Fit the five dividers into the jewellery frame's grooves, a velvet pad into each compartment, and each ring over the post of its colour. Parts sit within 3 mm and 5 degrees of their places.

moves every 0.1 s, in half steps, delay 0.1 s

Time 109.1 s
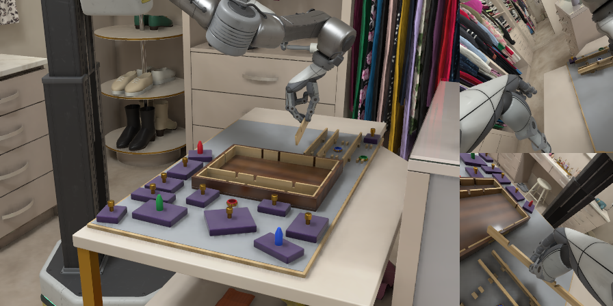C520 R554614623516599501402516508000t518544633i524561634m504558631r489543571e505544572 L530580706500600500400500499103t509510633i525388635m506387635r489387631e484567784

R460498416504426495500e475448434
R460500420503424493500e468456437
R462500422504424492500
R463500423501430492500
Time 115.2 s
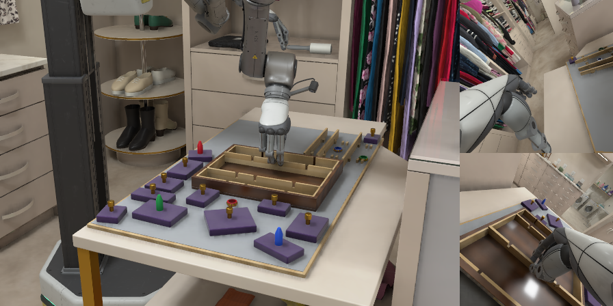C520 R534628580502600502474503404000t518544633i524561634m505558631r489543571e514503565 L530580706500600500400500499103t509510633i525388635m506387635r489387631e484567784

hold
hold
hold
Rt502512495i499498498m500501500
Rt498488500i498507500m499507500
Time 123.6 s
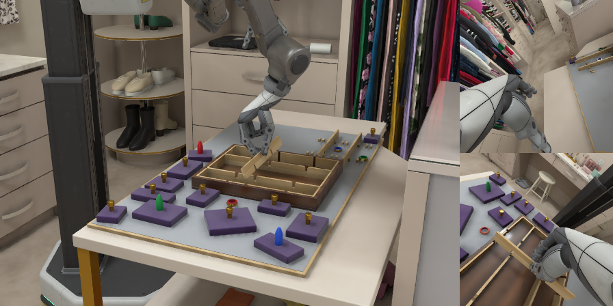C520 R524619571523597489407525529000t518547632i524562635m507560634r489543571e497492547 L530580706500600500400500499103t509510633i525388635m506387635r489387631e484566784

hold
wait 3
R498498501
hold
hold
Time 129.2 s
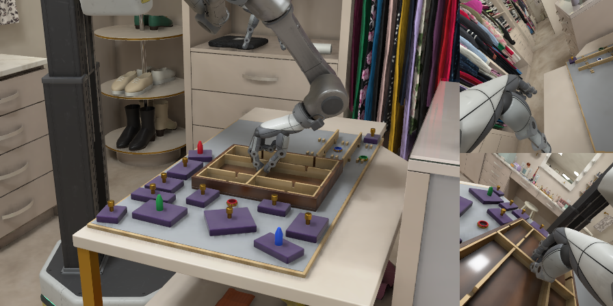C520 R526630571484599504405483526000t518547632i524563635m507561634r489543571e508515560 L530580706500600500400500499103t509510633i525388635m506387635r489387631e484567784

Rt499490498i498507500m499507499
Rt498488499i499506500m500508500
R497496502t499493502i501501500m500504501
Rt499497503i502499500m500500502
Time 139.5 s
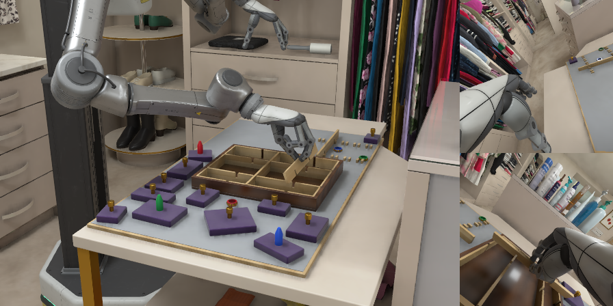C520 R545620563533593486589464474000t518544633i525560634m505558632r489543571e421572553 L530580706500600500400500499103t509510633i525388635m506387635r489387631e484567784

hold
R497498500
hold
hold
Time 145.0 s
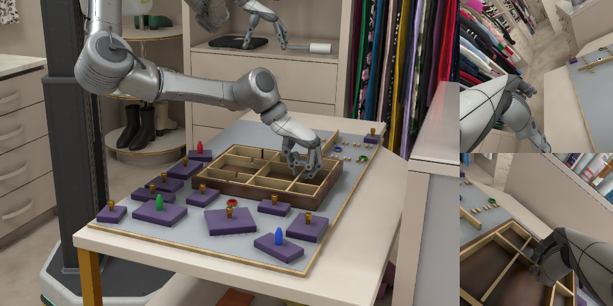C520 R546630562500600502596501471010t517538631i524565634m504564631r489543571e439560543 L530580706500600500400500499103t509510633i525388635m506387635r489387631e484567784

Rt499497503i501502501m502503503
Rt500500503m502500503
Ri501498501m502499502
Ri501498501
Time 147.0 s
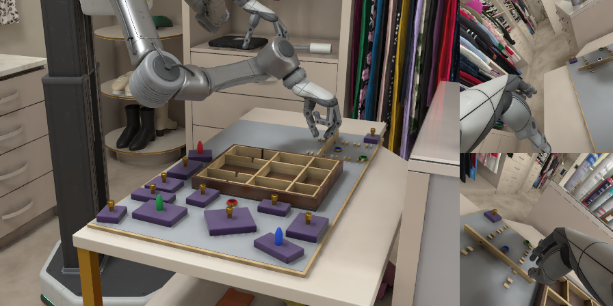C520 R565619608506600498595494471013t516536634i526566636m506565635r489543571e463573563 L530580706500600500400500499103t509510633i525388635m506387635r489387631e484567784

R531508581499500496500e544520565
R517514552e527512545
R507516527499500498500
R503512510
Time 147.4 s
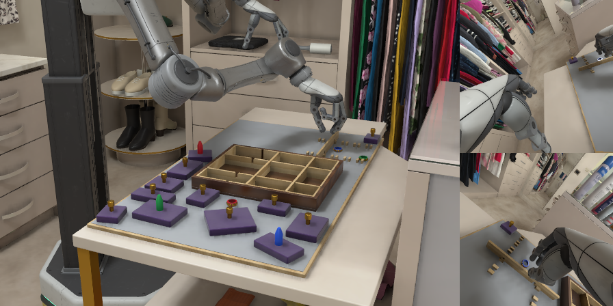C520 R571622623508600497595491471013t516536634i526566636m506565635r489543571e472578576 L530580706500600500400500499103t509510633i525388635m506387635r489387631e484567784

R501506504
R498502501
hold
hold
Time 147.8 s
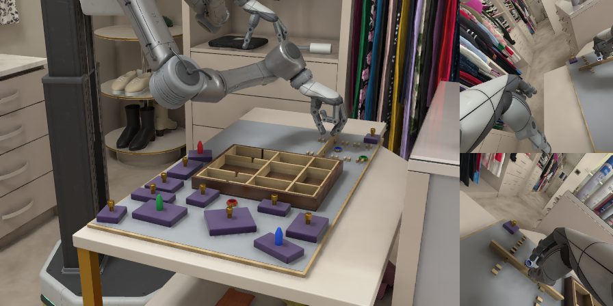C520 R571623624508600497595491471013t516536634i526566636m506565635r489543571e472579578 L530580706500600500400500499103t509510633i525388635m506387635r489387631e484567784

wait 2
R497514500
R499530498
R498536501
R498528501
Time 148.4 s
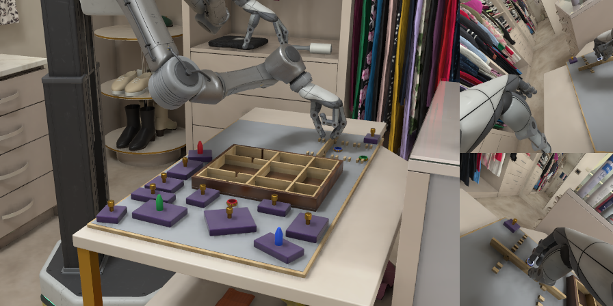C520 R571626623508600497595491471013t516536634i526566636m506565635r489543571e471579579 L530580706500600500400500499103t509510633i525388635m506387635r489387631e484567784

R497516500
hold
hold
hold
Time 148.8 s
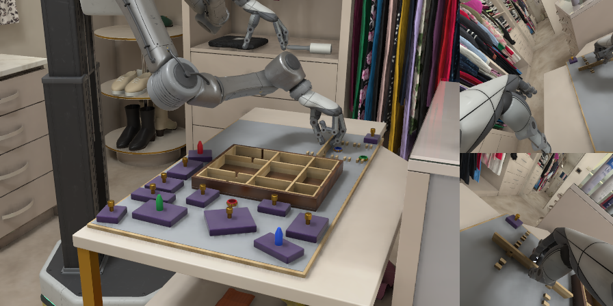C520 R571630623508600497595491471013t516536634i526566636m506565635r489543571e471580580 L530580706500600500400500499103t509510633i525388635m506387635r489387631e484567784

Rt504521494i498487495m499487493
Rt504523493
Rt504521493i497487495m500488493
Rt505525489i497487495m500488493
Rt505526488i497487494
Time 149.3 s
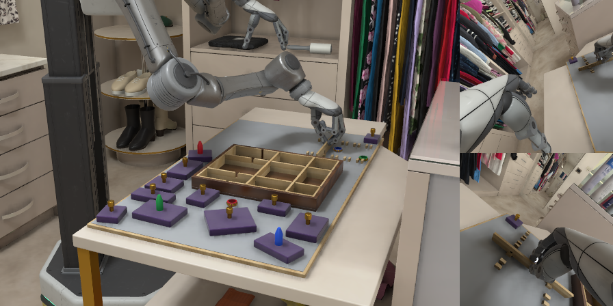C520 R571630623508600497595491471000t518544633i525561634m506559632r489543571e471580580 L530580706500600500400500499103t509510633i525388635m506387635r489387631e484567784

Rm499488493
Rt505525488
hold
hold
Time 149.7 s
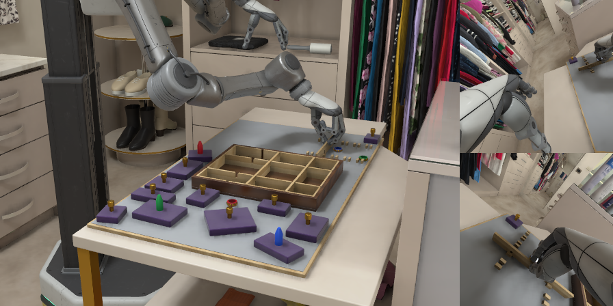C520 R571630623508600497595491471000t518545633i524561634m505559632r489543571e470580580 L530580706500600500400500499103t509510633i525388635m506387635r489387631e484567784

R500498500
R500494500
R497474500500498500500
R494450495500494500500
R480438482501478502500e496470442
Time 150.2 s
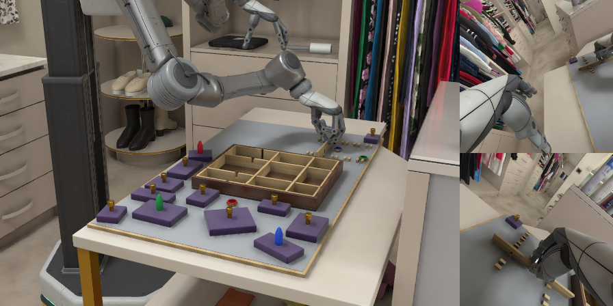C520 R571629623508600497595491471000t518545633i524561634m505559632r489543571e471580579 L530580706500600500400500499103t509510633i525388635m506387635r489387631e484567784

R464440469502460503500e484450408
R453452458503442505500
R448466454505432507500
R450476454507426507500
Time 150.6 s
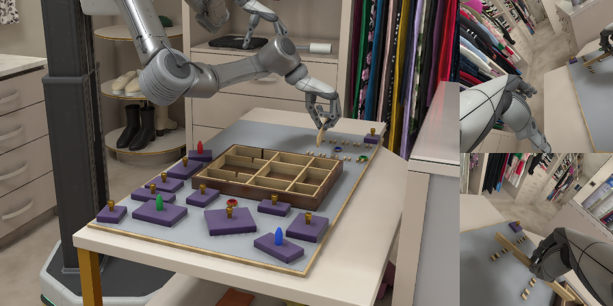C520 R565617618507600500600493497000t518545633i524561634m505559632r489543571e467571563 L530580706500600500400500499103t509510633i525388635m506387635r489387631e484567784

R453484458507424507500
R455490461509424506500
R459490463510426507500
R462492463512432506500
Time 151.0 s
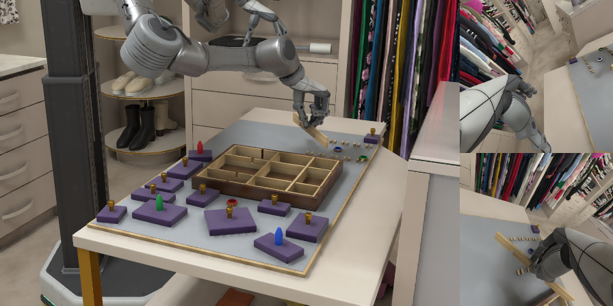C520 R555614610501600506587496548000t518545633i524561634m505559632r489543571e464548541 L530580706500600500400500499103t509510633i525388635m506387635r489387631e484567784

R469492463511438505500e541394475
R468496466511440505500e527446493
R466496470511436505500e522490507
R465494471513430505500
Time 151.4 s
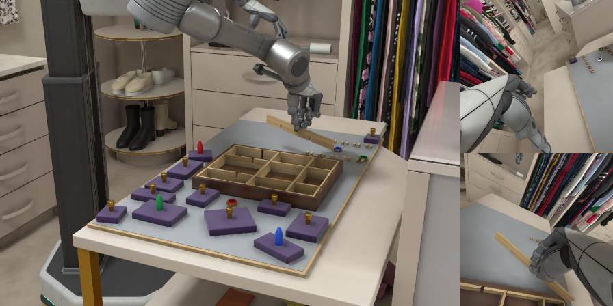C520 R548614602493599511557494582000t518545633i524561634m505559632r489543571e471527535 L530580706500600500400500499103t509510633i525388635m506387635r489387631e484567784

R462494471515426504500
R462496471517424503500
R462498468515426504500
R461498469516426506500
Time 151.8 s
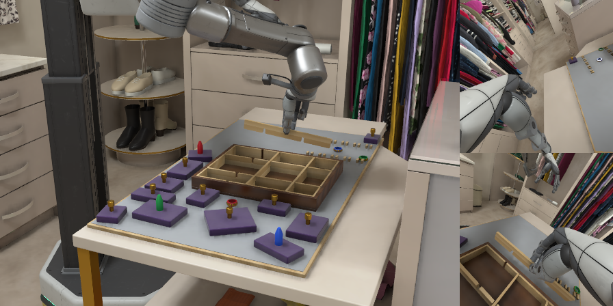C520 R540613596485598515509486599000t518545633i524561634m505559632r489543571e474531538 L530580706500600500400500499103t509510633i525388635m506387635r489387631e484567784

R460500467518426504500e551518537
R460502467517426503500e550508536
R460502465518426502500e548512537
R456504462518426502500e539514534
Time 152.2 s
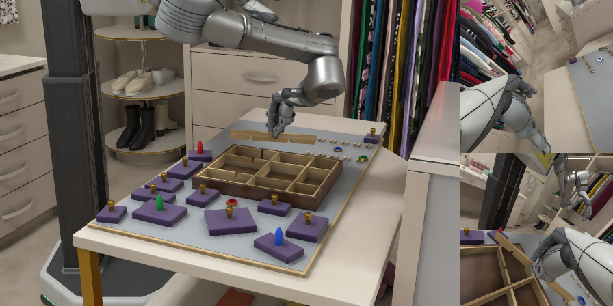C520 R532614589476595517459474587000t518545633i524561634m505559632r489543571e482534543 L530580706500600500400500499103t509510633i525388635m506387635r489387631e484567784

R452506460518426502500e529512526
R449508460518430502500e527500520
R451514461518438502500e528490515
R461518469514452500500e525482511
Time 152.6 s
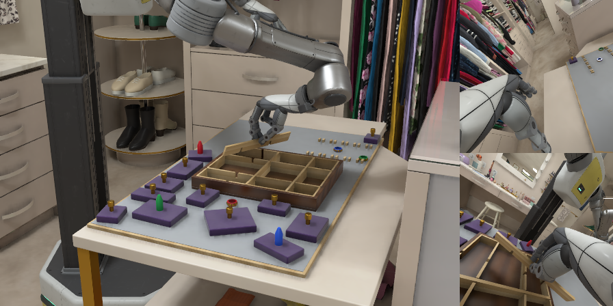C520 R522615580467593516422463552000t518545633i524561634m505559632r489543571e487535548 L530580706500600500400500499103t509510633i525388635m506387635r489387631e484567784

R472524478507468500500e521494512
R485520489503484500500
R492512496
R494504499500496500500
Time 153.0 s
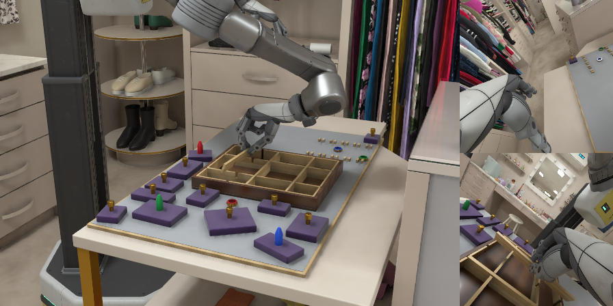C520 R516619575463592515413460528000t518545633i524561634m505559632r489543571e490533549 L530580706500600500400500499103t509510633i525388635m506387635r489387631e484567784

hold
R498498501
hold
hold
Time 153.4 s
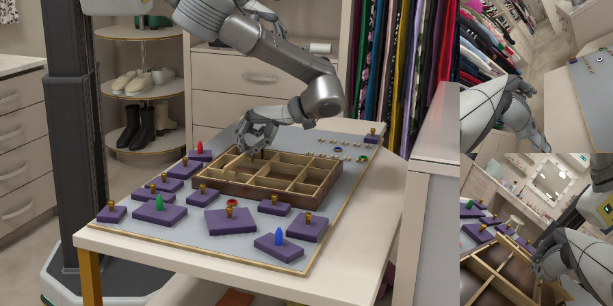C520 R516620575463592514412460526000t518545633i524561634m505559632r489543571e490534549 L530580706500600500400500499103t509510633i525388635m506387635r489387631e484567784

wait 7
R498498504498498497500
R500498507492490489500
R500500507491486487500
R499504506494492492500
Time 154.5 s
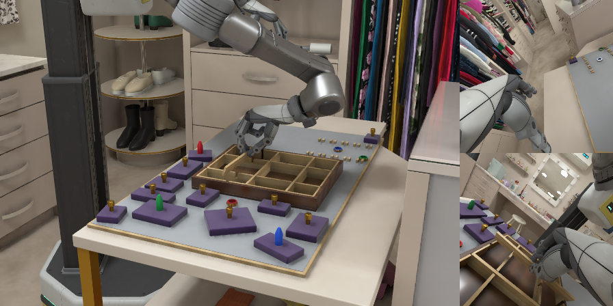C520 R516621575466593511410464525000t518545633i524561634m505559632r489543571e490533548 L530580706500600500400500499103t509510633i525388635m506387635r489387631e484567784

R497508502
R498508501
R498506501
R501504504
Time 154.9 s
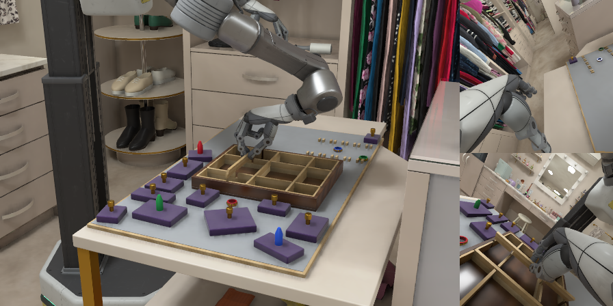C520 R516622575468595507408468523000t518545633i524561634m505559632r489543571e490533548 L530580706500600500400500499103t509510633i525388635m506387635r489387631e484567784

R502500506497502500500
hold
R500498503500500500500
R500500503503500498500
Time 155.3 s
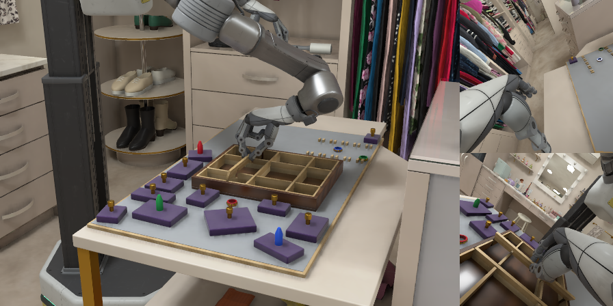C520 R517623575468595507408468524000t518545633i524561634m505559632r489543571e490534549 L530580706500600500400500499103t509510633i525388635m506387635r489387631e484567784

R498502501503500498500
R498500501500498493500
R497498502496496488500
R491498504491498477500
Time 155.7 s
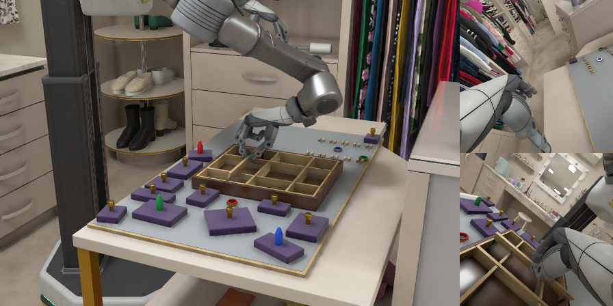C520 R517624575470595508407469523000t518545633i524561634m505559632r489543571e489534549 L530580706500600500400500499103t509510633i525388635m506387635r489387631e484567784

R485498503486500470500
R483500504487500468500
R487500506488500469500e470474472
R490500507493500480500
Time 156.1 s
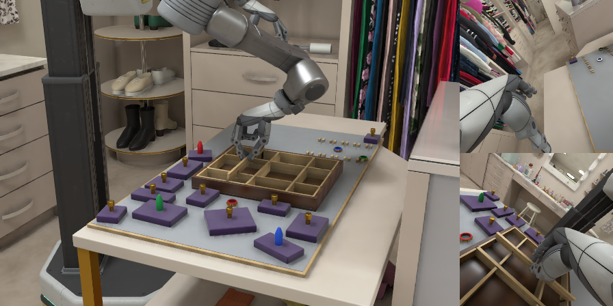C520 R515624575489599499403489523000t518545633i524561634m505558631r489543571e483529542 L530580706500600500400500499103t509510633i525388635m506387635r489387631e484567784

R495498503
hold
hold
hold
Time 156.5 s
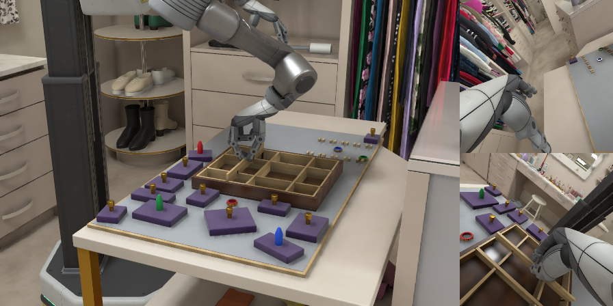C520 R515624576498600496403499523000t518545633i524561634m505558631r489543571e480526539 L530580706500600500400500499103t509510633i525388635m506387635r489387631e484567784

hold
R498500501
R498504501
R498508501
R498510501
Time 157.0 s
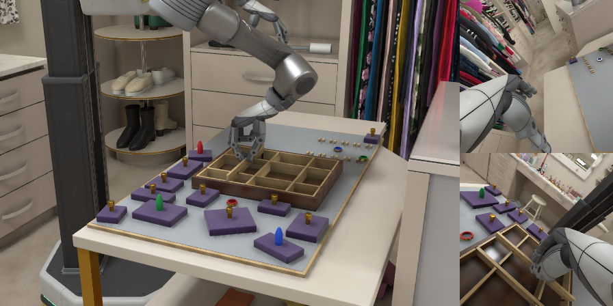C520 R515625576497600496403498523000t518545633i524561634m505558631r489543571e480527540 L530580706500600500400500499103t509510633i525388635m506387635r489387631e484567784

R497510502
R498510504
R500510503
R498510501
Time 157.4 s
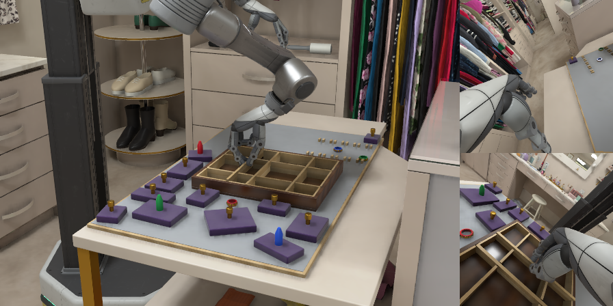C520 R515628576497600497403498523000t518545633i524561634m505558631r489543571e480529540 L530580706500600500400500499103t509510633i525388635m506387635r489387631e484567784

R498506501
hold
hold
Rt498488500i498506500m499507500
Rt498490499
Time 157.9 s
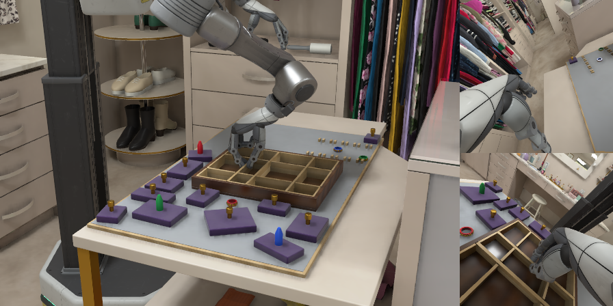C520 R515629576497600497403498523000t518545633i524562634m505559631r489543571e481530541 L530580706500600500400500499103t509510633i525388635m506387635r489387631e484567784

Rt499490498i497507499m499507499
Rt499492500i499506500m500509502
R497498502t499497502i502504501m501505503
Ri503501502m502502503
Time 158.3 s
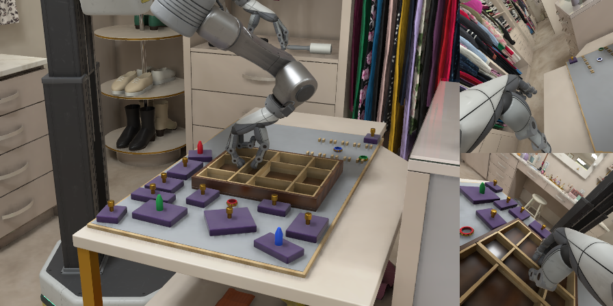C520 R515629576498600497403498523019t516533631i521570633m504569632r489543571e481530541 L530580706500600500400500499103t509510633i525388635m506387635r489387631e484567784

Ri503498501m502499502
Rt500501501
hold
Ri500499501m500499501
hold
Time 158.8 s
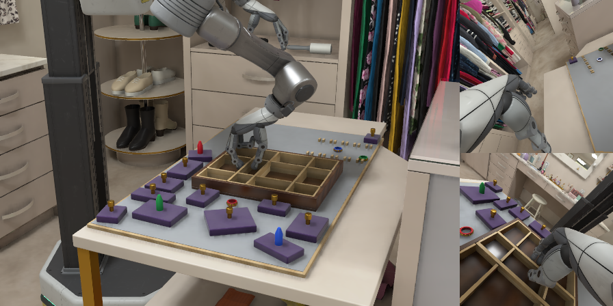C520 R515629576498600497403498523019t516533634i525568635m507569635r489543571e481530541 L530580706500600500400500499103t509510633i525388635m506387635r489387631e484567784

hold
R498476501t500498500i501501500m500501500
R498454497500504500500
R495444476500512500500
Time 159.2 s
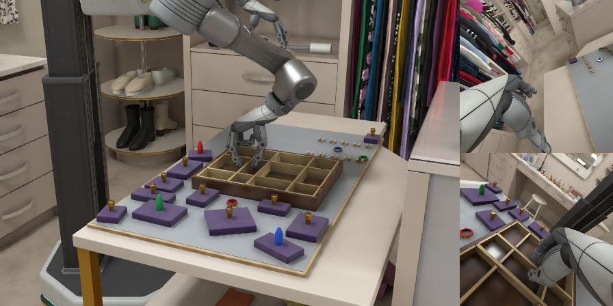C520 R515626576498600496403499523020t516533634i525568636m506569636r489543571e480529540 L530580706500600500400500499103t509510633i525388635m506387635r489387631e484567784

R491450450500524500500
R487462419499544498500
R484472394499562498500
R482482388500572497500e445456468
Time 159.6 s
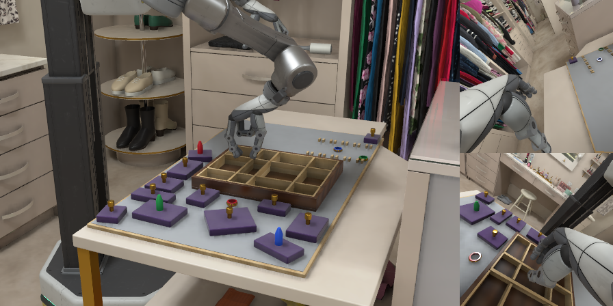C520 R513617563497600496411499546022t515532634i525569636m506569636r489543571e474520534 L530580706500600500400500499103t509510633i525388635m506387635r489387631e484567784

R482490392500576497500e450464474
R483494397500576497500e454474481
R483496397500576497500e455482485
R482500392499576496500e465490488
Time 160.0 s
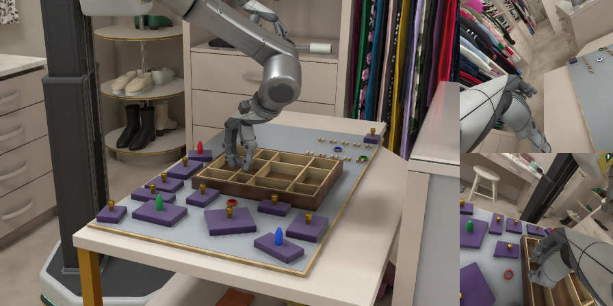C520 R510616540497600498448500585022t515531634i525569636m506569636r489543571e462512528 L530580706500600500400500499103t509510633i525388635m506387635r489387631e484567784

R481504391501574494500
R483506397502562496500
R485510410500548497500
R490514441499530498500
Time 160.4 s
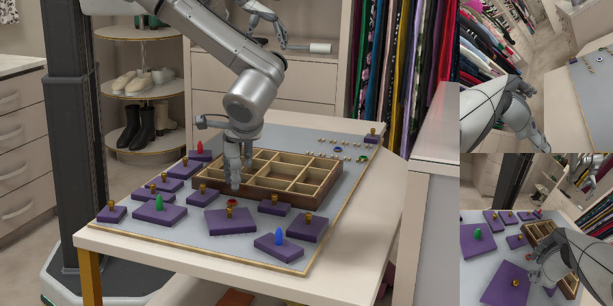C520 R507617518499600500495500600022t515531634i525569636m506569636r489543571e455511526 L530580706500600500400500499103t509510633i525388635m506387635r489387631e484567784

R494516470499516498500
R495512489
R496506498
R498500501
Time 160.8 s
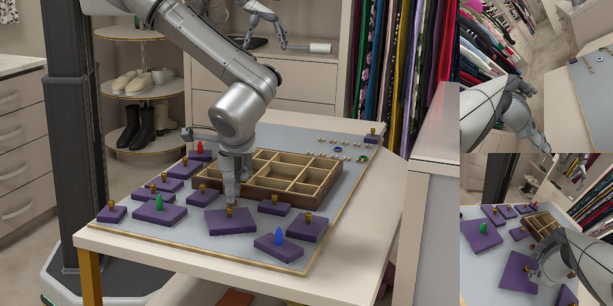C520 R506620511500600500506500600022t515531634i525569636m506569636r489543571e455516527 L530580706500600500400500499103t509510633i525388635m506387635r489387631e484567784

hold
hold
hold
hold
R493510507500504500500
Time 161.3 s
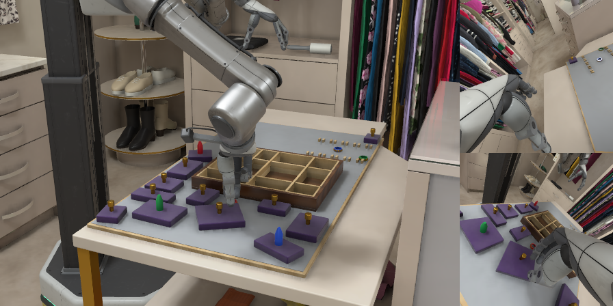C520 R506621511500600500506500600022t515531634i525569636m506569636r489543571e455516527 L530580706500600500400500499103t509510633i525388635m506387635r489387631e484567784

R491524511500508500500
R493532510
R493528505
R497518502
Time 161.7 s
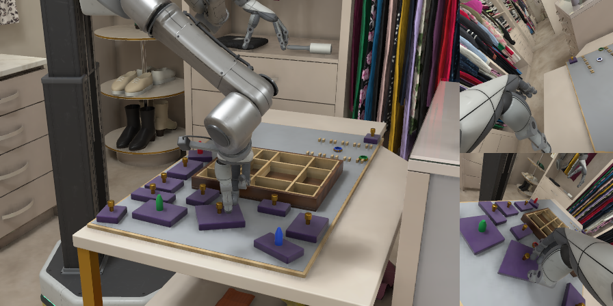C520 R505626512500600500509500600022t515531634i525569636m506569636r489543571e455519527 L530580706500600500400500499103t509510633i525388635m506387635r489387631e484567784

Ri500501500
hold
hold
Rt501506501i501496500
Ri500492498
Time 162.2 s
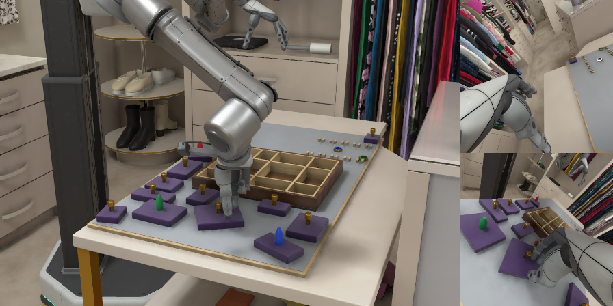C520 R504628512500600500509500600022t515532634i525570636m506569636r489543571e455521528 L530580706500600500400500499103t509510633i525388635m506387635r489387631e484567784

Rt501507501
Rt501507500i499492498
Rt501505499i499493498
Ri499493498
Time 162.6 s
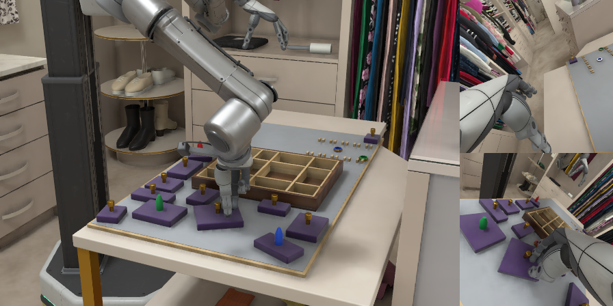C520 R505628512500600500509500600010t517539635i525562634m506569636r489543571e455521528 L530580706500600500400500499103t509510633i525388635m506387635r489387631e484567784

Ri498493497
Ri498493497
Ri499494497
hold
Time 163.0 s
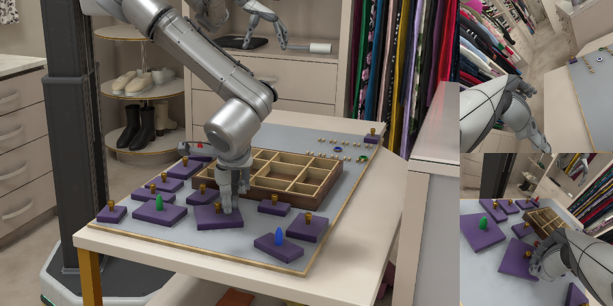C520 R505628512500600500509500600004t517541634i524554631m506569636r489543571e455521528 L530580706500600500400500499103t509510633i525388635m506387635r489387631e484567784

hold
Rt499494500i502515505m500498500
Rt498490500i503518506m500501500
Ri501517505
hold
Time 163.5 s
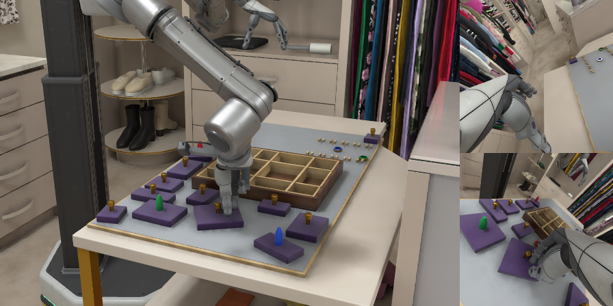C520 R505628512500600500509500600013t516536635i526563634m506568636r489543571e455521528 L530580706500600500400500499103t509510633i525388635m506387635r489387631e484567784

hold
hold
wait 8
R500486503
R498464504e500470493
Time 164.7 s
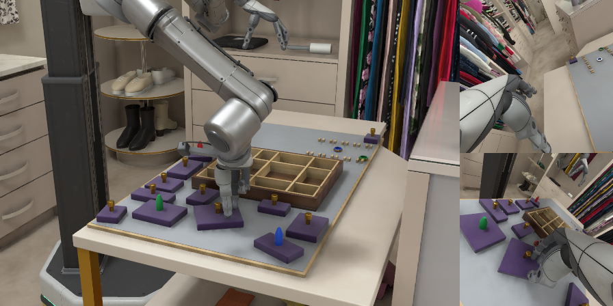C520 R505628512500600500509500600024t515531635i525571636m507570636r489543571e455521528 L530580706500600500400500499103t509510633i525388635m506387635r489387631e484567784

R497456502
R497468500
R498484501
hold
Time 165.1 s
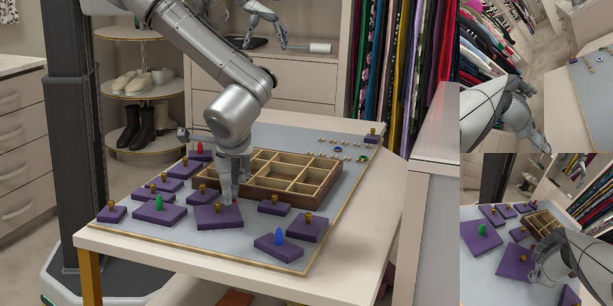C520 R504621512500600500509500600024t515531635i525571636m507570636r489543571e454515526 L530580706500600500400500499103t509510633i525388635m506387635r489387631e484567784

hold
hold
hold
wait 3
R485490510500510500500t500501500i500499500m500499500
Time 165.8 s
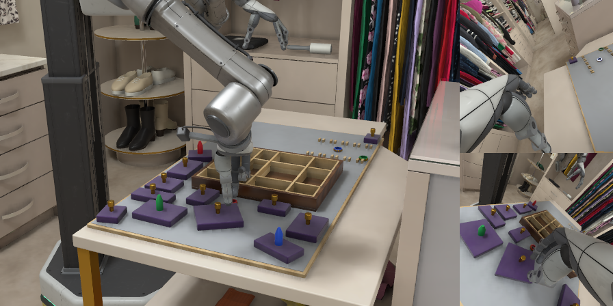C520 R505621512500600500509500600024t515531635i525571636m507570636r489543571e454514526 L530580706500600500400500499103t509510633i525388635m506387635r489387631e484567784

R475486520500518500500
R472492520499518498500
R477502516500514500500
R487504509500508500500
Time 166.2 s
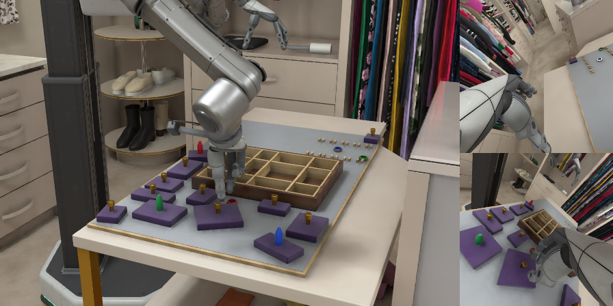C520 R501619515500600500518500598022t515531635i525570636m506569636r489543571e449509525 L530580706500600500400500499103t509510633i525388635m506387635r489387631e484567784

R493504505500504500500
R498500504
hold
hold
